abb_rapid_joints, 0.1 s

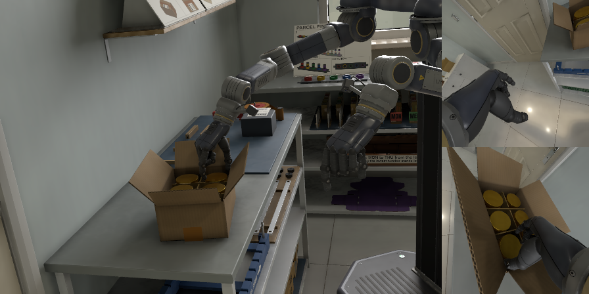R joints -4 75 -78 40 56 -52 28, 678 65 107, -1 1 -100, 93 36 -1, 46, tips 14 4 125, 15 88 125, 6 43 73, -10 41 62, -22 40 56. L joints 82 71 -67 87 63 -73 10, 500 498 210, 0 -1 -100, -98 -22 0, 51, tips 15 -2 125, 15 -92 126, 6 -44 74, -10 -40 66, -21 -39 60. Torso joints 550. Base. Camera 970 1434 668, -21 -92 -33, -96 26 -11
T_ROB_R: MoveAbsJ [-3.8,75.2,-77.9,40.1,55.6,-52.5,27.8], vmax, fine, tool0;
T_ROB_R: g_MoveTo 46.4;
T_ROB_R: Set_thumb [14.4,4.3,124.6];
T_ROB_R: Set_index [15.2,88.2,125.5];
T_ROB_R: Set_middle [6.0,43.2,72.8];
T_ROB_R: Set_ring [-10.1,40.8,61.9];
T_ROB_R: Set_little [-22.1,40.5,55.7];
T_ROB_L: MoveAbsJ [81.9,71.4,-67.3,86.7,62.8,-73.4,9.8], vmax, fine, tool0;
T_ROB_L: g_MoveTo 51.3;
T_ROB_L: Set_thumb [15.2,-1.6,124.7];
T_ROB_L: Set_index [15.2,-92.2,125.6];
T_ROB_L: Set_middle [6.1,-43.6,73.9];
T_ROB_L: Set_ring [-9.8,-40.5,65.7];
T_ROB_L: Set_little [-21.2,-38.8,59.8];
Set_torso [550.0];
Set_base [0.0,0.0,0.0];

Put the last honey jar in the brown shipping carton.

T_ROB_R: MoveAbsJ [-2.8,78.9,-76.5,42.7,56.9,-57.3,27.7], vmax, fine, tool0;
T_ROB_R: g_MoveTo 53.2;
T_ROB_R: Set_thumb [17.4,-1.7,123.6];
T_ROB_R: Set_index [15.2,92.2,125.5];
T_ROB_R: Set_middle [6.0,43.3,73.4];
T_ROB_R: Set_ring [-10.2,40.6,63.3];
T_ROB_R: Set_little [-22.1,40.5,57.4];
T_ROB_L: MoveAbsJ [81.9,71.4,-67.4,86.7,62.8,-73.3,9.8], vmax, fine, tool0;
T_ROB_L: g_MoveTo 51.6;
T_ROB_L: Set_thumb [15.2,-1.3,124.6];
T_ROB_L: Set_index [15.2,-92.3,125.6];
T_ROB_L: Set_middle [6.1,-43.3,73.3];
T_ROB_L: Set_ring [-9.8,-40.6,65.7];
T_ROB_L: Set_little [-20.6,-38.9,59.3];
Set_base [0.0,-0.1,0.0];
